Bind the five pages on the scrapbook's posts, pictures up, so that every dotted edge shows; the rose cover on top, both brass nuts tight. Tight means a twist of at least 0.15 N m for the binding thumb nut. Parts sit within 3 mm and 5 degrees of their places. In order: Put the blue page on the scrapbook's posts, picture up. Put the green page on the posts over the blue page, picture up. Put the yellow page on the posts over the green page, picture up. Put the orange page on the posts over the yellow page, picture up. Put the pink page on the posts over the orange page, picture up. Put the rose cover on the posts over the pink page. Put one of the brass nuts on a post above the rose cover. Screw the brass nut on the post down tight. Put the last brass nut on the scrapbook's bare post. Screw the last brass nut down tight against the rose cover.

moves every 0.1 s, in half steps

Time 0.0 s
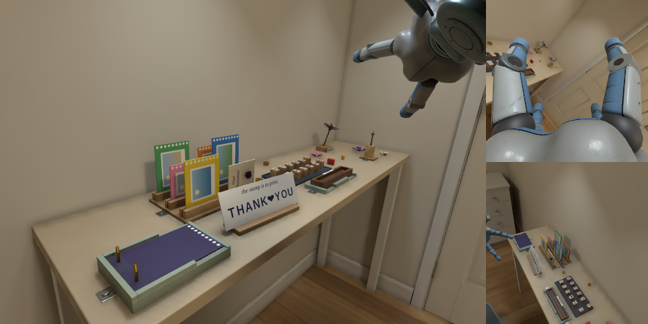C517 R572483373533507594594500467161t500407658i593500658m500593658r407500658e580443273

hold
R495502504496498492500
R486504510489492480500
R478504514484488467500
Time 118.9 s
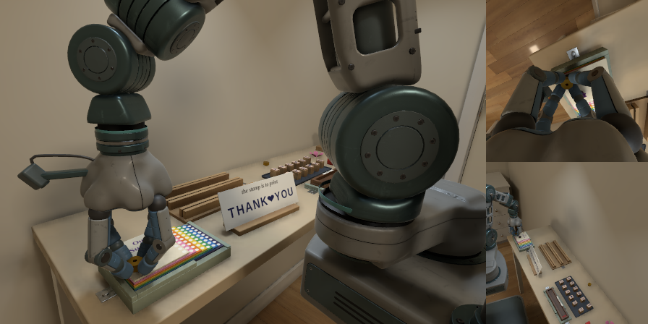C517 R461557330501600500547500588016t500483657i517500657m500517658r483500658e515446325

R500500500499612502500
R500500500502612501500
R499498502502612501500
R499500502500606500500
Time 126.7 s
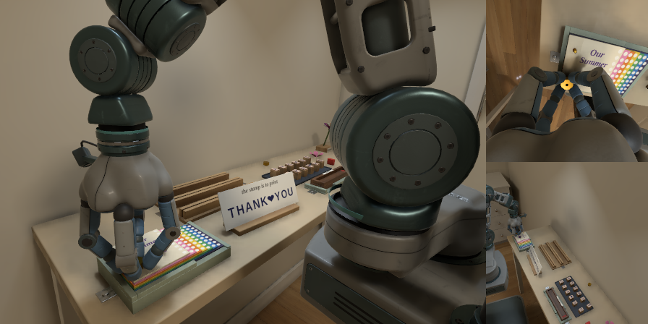C517 R461557330501600500599499515016t500483657i517500657m500518657r482500657e516447322

R499500502500524500500
hold
hold
R500498500500498500500t500508496i487500493m500486493r513500493
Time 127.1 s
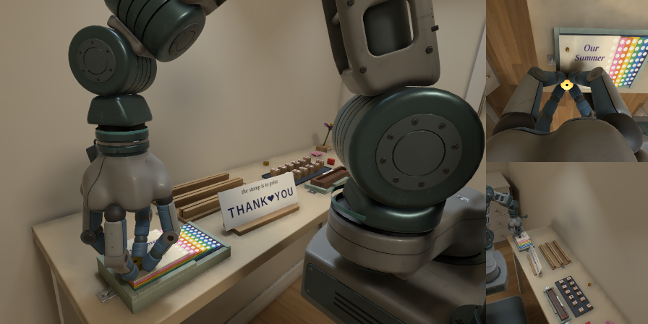C517 R461558331501600500600499505016t500483657i517500657m500518657r482500657e516447322

R500498500500496500500t500503499i496500498m500495498r505500498
R500498500500494500500t500499500i501500500m500501500r499500500
R500498500500488500500t500497500i503500500m500503500r497500500
R500498500500452500500t500495500i505500500m500505500r495500500
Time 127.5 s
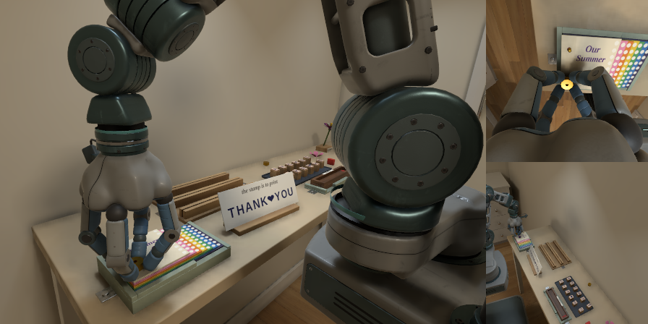C517 R461557330501600500599499514021t500481657i519500657m500520658r479500657e516447322

R500498500499414502500t500491500i510500500m500509500r491500500
R499498502499394502500i508500500m500507500r493500500
R502498501500388500500i505500500m500504500r496500500
R502498501500388500500t500499500e501498504
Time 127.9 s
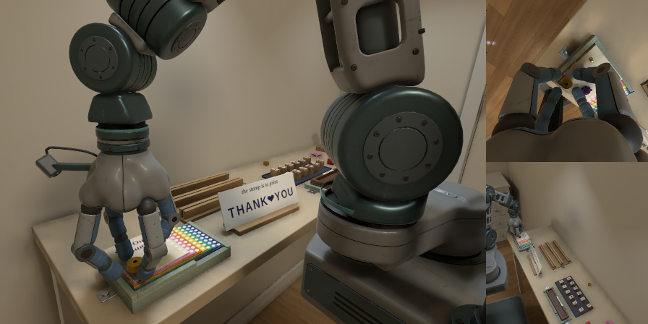C517 R461557330500600500560500580035t500472657i527500657m500526657r472500657e516446324

R500498500500388500500
R500498500500388500500
R499500502500388500500
R502500501500388500500
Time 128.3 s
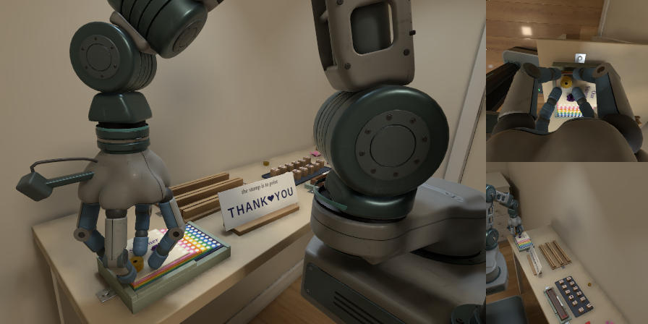C517 R461557331500600500482500598035t500473657i527500657m500527657r472500657e516445326

R502500501500388500500
R500500500500388500500
R500498500500388500500
R500500500501388498500
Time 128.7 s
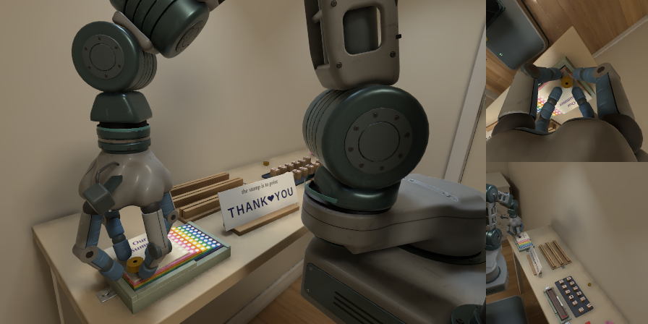C517 R461557330499600500415499553035t500473657i527500657m500527658r473500657e516445330

R499500502500390500500
R499500502500388500500
R502500501500388500500
R500500500500388500500
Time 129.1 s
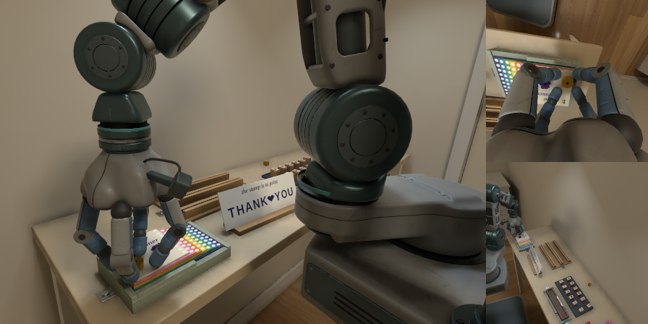C517 R461557331499600500404500473035t500473657i527500657m500527658r473500657e516445334

R500500500500388500500e498500514
R500500500500388500500
R500498500500388500500
R499498502500390500500
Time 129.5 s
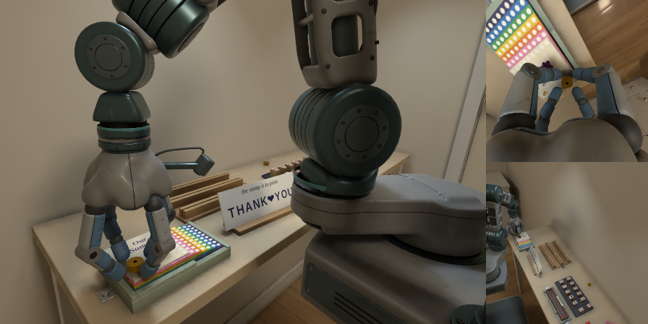C517 R461556331499600500455500411034t500474657i527500657m500527658r473500657e516444338

R499500502500390500500
R500502500500388500500t500498501
R500500500500388500500
R500500500500388500500
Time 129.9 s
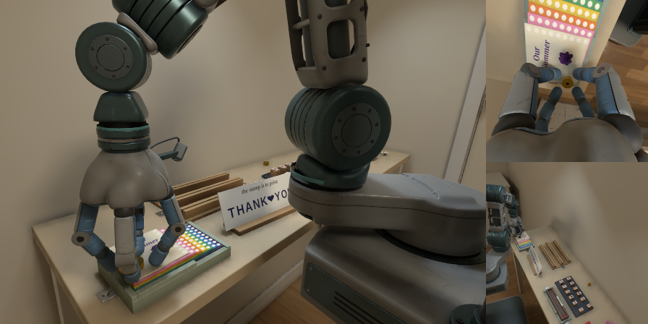C517 R461557331500600500535500406036t500472658i527500657m500527658r473500657e515445343

R502502501500388500500
R502502501500388500500
R500502500500388500500t500506500i495500500m500495500r505500500e498502508
R498502501500390500500
